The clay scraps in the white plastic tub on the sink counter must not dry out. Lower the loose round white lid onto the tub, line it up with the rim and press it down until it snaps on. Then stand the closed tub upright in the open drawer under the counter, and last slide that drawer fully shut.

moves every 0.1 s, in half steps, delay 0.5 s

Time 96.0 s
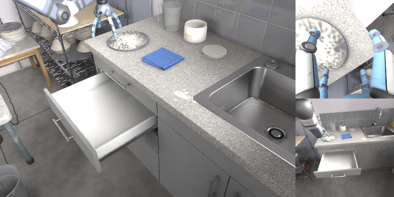C539 R437641573500600500438500578150t500414647i586500647m500586647r414500647e397597523

hold
B504499498
B513496493
B525492487
B537488481
B547484475
B555482471
B559481469
B560480469
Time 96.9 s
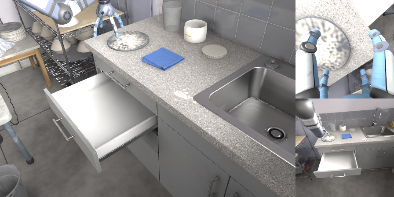C539 R441641574500600500439500579150t500414647i586500647m500586647r414500647e399598524

B557480469
B552482472
B545485476
B536488481
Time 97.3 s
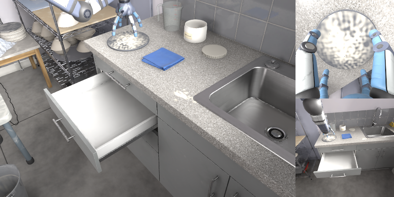C539 R470641575500600500445500584150t500414647i586500647m500586647r414500647e422598528

B525492487
B512497494
hold
B499500500
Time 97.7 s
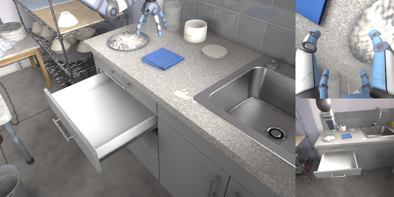C539 R502641573500600500453500588150t500414647i586500647m500586647r414500647e451597530

B501499499
B503499498
B505499497
B506498497
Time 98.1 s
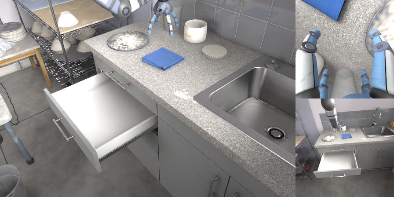C539 R514641572500600500456500590150t500414647i586500647m500586647r414500647e465597531

B506498497
B507498497
B508498496
B508497496
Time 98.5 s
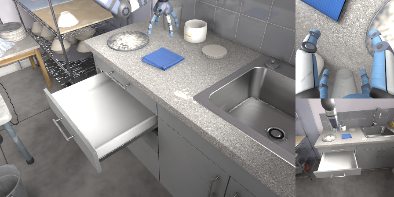C539 R515641571500600500456500590150t500414647i586500647m500586647r414500647e465597531

B508497495
B509497495
B510497495
B510497495
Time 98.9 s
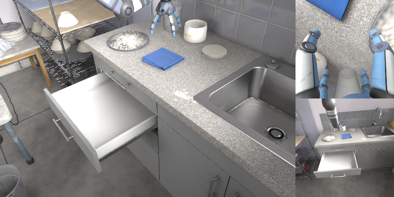C539 R518641571500600500457500590150t500414647i586500647m500586647r414500647e468597531

B510497495
B510497495
B510497494
B510497494
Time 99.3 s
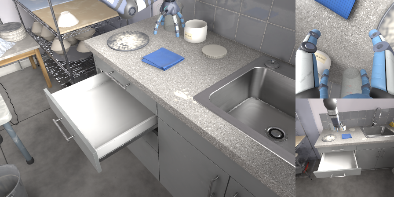C539 R524641570500600500458500591150t500414647i586500647m500586647r414500647e472597530

B510497495
B510497495
B510497495
B509497495
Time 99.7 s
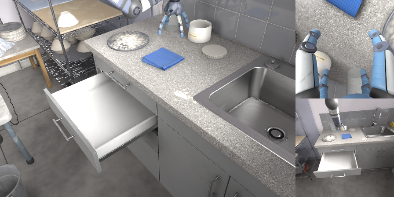C539 R529641569500600500459500591150t500414647i586500647m500586647r414500647e478597530

B508497496
B508498496
B507498496
B506498497
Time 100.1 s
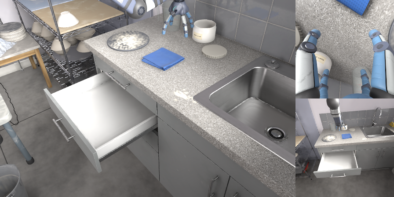C539 R535641568500600500461500592150t500414647i586500647m500586647r414500647e483597530

B505498497
B505499498
B504499498
B503499499
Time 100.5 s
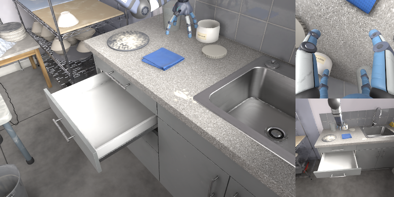C539 R540641567500600500462500593150t500414647i586500647m500586647r414500647e487597530

hold
B501500499
hold
hold
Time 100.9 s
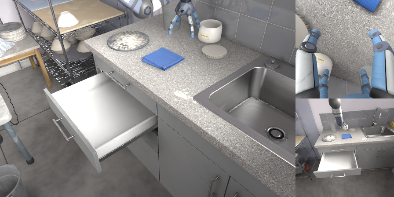C539 R543641566500600500463500593150t500414647i586500647m500586647r414500647e490597530

B502499499
hold
B503499499
B504499498
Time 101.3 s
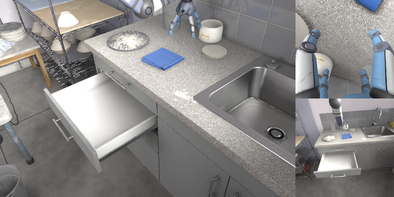C539 R544641566500600500463500593150t500414647i586500647m500586647r414500647e491597530

B505499497
B505499497
B505498498
B505498498
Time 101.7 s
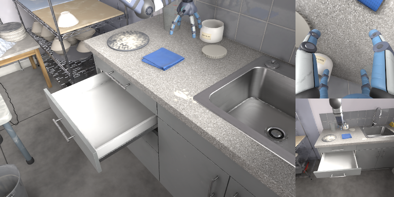C539 R545641566500600500463500593150t500414647i586500647m500586647r414500647e492597529

B505498498
Rr498500499 B504499497
B504500497
Rr495500498 B503501498
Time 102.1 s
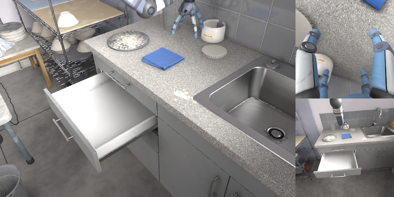C539 R547641565500600500464500593150t500414647i586500647m500586647r415500647e494597529

Rr494500498 B503501498
Rr493500497 B502501498
Rr492500497
Rr493500497
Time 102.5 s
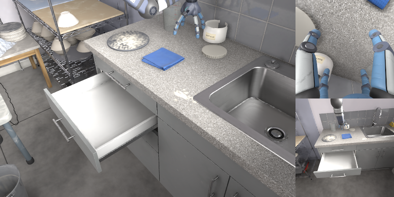C539 R550641565500600500465500594150t500414647i586500647m500586647r417500648e496598529

Rr498500499
hold
Rr501500501
Rr502500501
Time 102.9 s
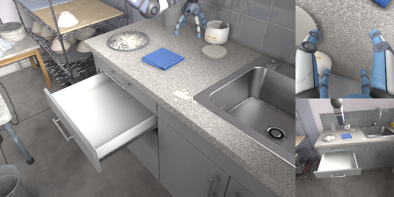C539 R551641565500600500465500594150t500414647i586500647m500586647r415500647e497598530

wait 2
R511500493500494500500t500504500i497500500m500497500r505500500
R524500485500486500500t500505501i493500502m500493502r507500502
R540500475500478500500t500516504i477500506m500477506r523500506
R547500466500472500500t500526504i460500504m500460504r539500504
R552500457500466500500t500524503i463500502m500463502r536500502
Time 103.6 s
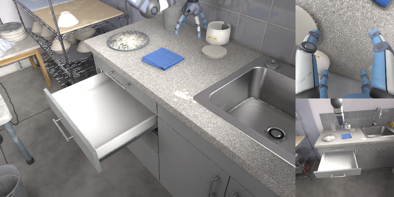C539 R551641565500600500465500594150t500414647i586500647m500586647r413500646e497597530

R553500453500464500500t500513500i480500499m500480499r520500499
R551504451500464500500t500479496i531500495m500531495r469500495
R550508448500464498500r458500494
R546512446500464498500t500480496r455500491
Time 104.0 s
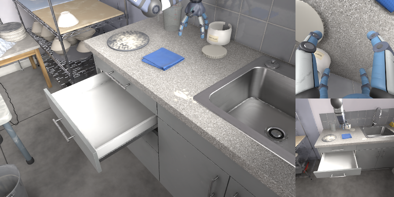C539 R556641562500600500456500590141t500421648i578500649m500578649r422500649e500595529

R540516443500466500500r480500494
R531514448500470500500r498500499
R524508455500474498500i502500499m500502499r506500502
R517502468500480498500r506500502
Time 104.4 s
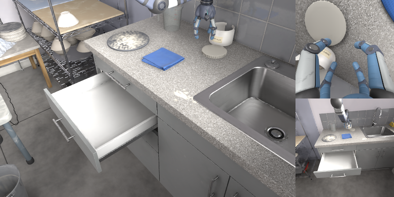C539 R567641552499600500435499576096t500438651i551500651m500551651r451500651e508591525

R509500479498488500500
R503500490
hold
hold
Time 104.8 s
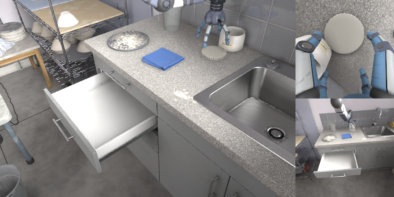C539 R576644540499600500418499557146t500419647i581500647m500581647r412500645e513587519

R496516487
R493532477500502500500t500502500i498500500m500498500r502500500
R493542477500504500500t500505500i495500500m500495500r506500500
R496544485t500508502i487500503m500487503r513500503
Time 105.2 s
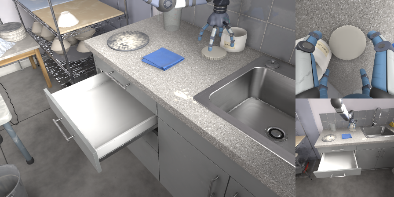C539 R578644535500600500412500548147t500418646i582500647m500582647r417500646e514586516

R497538492500502500500t500521503i468500504m500468504r532500504
R499526496t500499500i500500499m500500499r500500499
R502512500500502498500t500501500i496500500m500496500r505500500
R498510500t500505500i487500500m499488500r513500500
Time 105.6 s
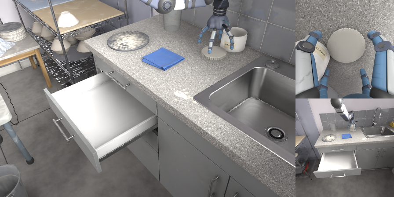C539 R577648533500600500413500549147t500419647i581500647m500581647r418500646e513588515

Rt500524500i465500498m500466498r535500498
Rt500535498i449500492m500450492r551500492
Ri449499491m500450491r551500491
hold
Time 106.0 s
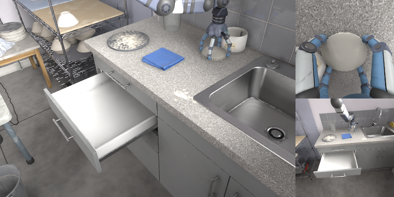C539 R577655531500600500414500550122t500430649i568500649m500568649r432500649e513589514

hold
hold
hold
R500478502500496500500
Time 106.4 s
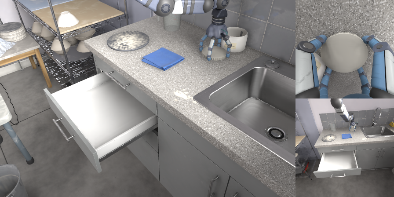C539 R577656531500600500414500551119t500431648i567501648m500566648r433500648e512590514

R499454504500492500500
R497430510500488500500
R494416517500486500500
R487418537500484500500
R480430556500484502500
R473454577500484502500i450498491m499451492r550502491
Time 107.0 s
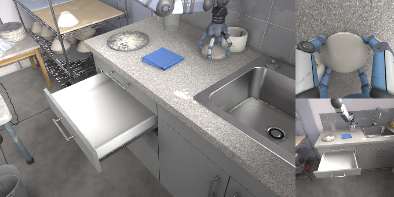C539 R577653531500600500413500549119t500431648i567501648m500566648r433500648e512590514

R472474589500484500500
R465492594500484502500
R463498596500484502500
R463500594502484500500
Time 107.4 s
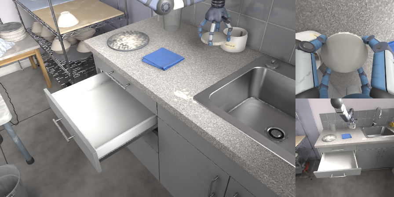C539 R575636537501600500408501539118t500431648i567501648m500566648r433500648e512589516

R465502590502486500500
R471502577500488500500
R477500563500488500500
R482502546500492500500
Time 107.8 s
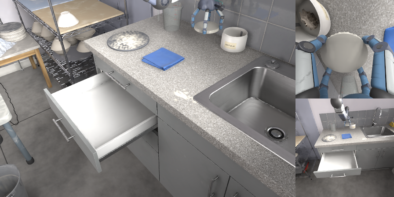C539 R568631556500600499404500528119t500431648i567500648m501566648r433500648e510587526

R487502533502494500500
R494506515
R499508504
R500508500
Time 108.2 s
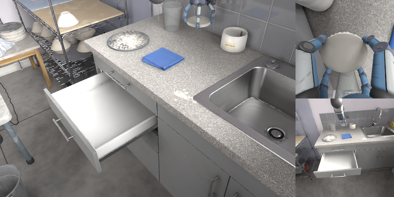C539 R561631574500600499402500518119t500431648i567500648m501566648r433500648e507584536

hold
hold
hold
R495520493
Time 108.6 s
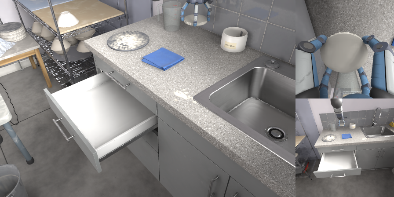C539 R558632580500600500401500514119t500431648i567500648m501566648r433500648e506582540

R490544486
R484566482i450497491r550502491
R484574484
R488572488
R493560493
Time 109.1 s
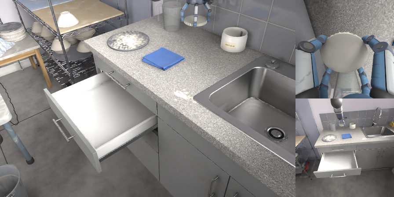C539 R558633580500600500401500514119t500431648i567500648m501566648r433500648e505582540

R496542497
R498530498t500525500i461498496m498462496r539502496
R500514500t500509501i487499501m499487501r513501501
Rt500499500i501500500m500500501r499500500
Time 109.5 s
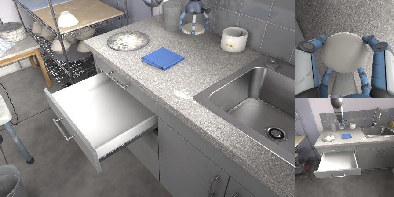C539 R555646576500600500401500514119t500431648i567500648m501566648r433500648e502589537

Rm500501500
hold
Rt500499500i500500501m500501500r500500501
Rt500498500i502500500m500502500r498500500
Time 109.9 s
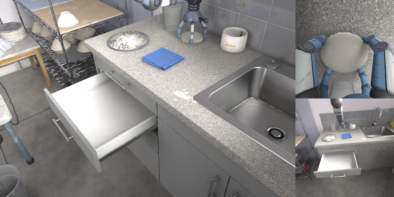C539 R554656575499600500401499514119t500431648i567500648m501566648r433500648e500591536

Rt500493499i507500500m500506500r494500500
Rt500495499i509500499m500507499r493500499
Rt500497499i510500498m499505499
Rt500501500i504500499r498500499
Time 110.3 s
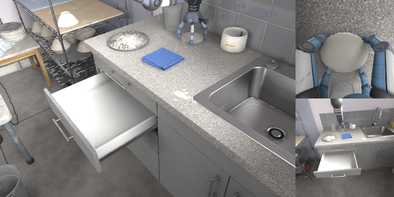C539 R554656575500600500401500514123t500429648i569500648m501568648r431500648e500591536

Rt500501500i500500499
Ri497500499m500501499
hold
Ri499500500
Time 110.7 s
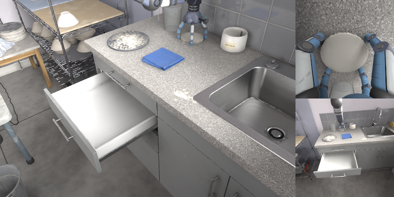C539 R554656575500600500401500514134t500423647i575500648m501573648r426500648e500591536

R502496500
R502474498
R507446495t500501500i498500500m500498500
R512426488t500505500i494500500m500495500r504500500
R519416480500498500500t500508500i491500500m500491500r507500500
R531422466498494500500t500510500i489500500m500490500r510500500
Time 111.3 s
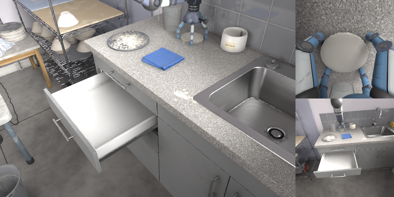C539 R554656575500600500401500514136t500424647i576500646m500576647r424500647e500591536

R543436453498492500500t500509500i489500500m500489500r511500500
R552458443500492502500t500506500i489500500m500489500r511500500
R557480437500492502500t500505500i495500500m500495500r511500500
R557494437500492500500t500505500i495500500m500495500r504500500
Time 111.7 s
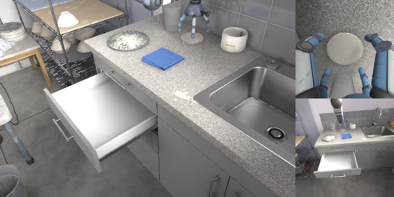C539 R556644574500600501401500514130t500427647i573500647m500573647r426500647e501591535

R552498443500492500500t500507500i496500500m500496500r504500500
R548500448t500499500i494500500m500493500r505500500
R543502453t500510499i477500497m500477497r523500497
R534512460t500499500i499500500m500499500r501500500
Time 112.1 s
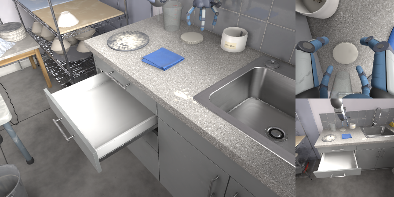C539 R566632563500600500400500509107t500437647i560500647m500560646r439500647e508586532

R524524469t500502500r496500500
R513538482500498498500t500502500i507500501m500507501r493500501
R501550492t500501500i505500500m500505500r495500500
R490550497
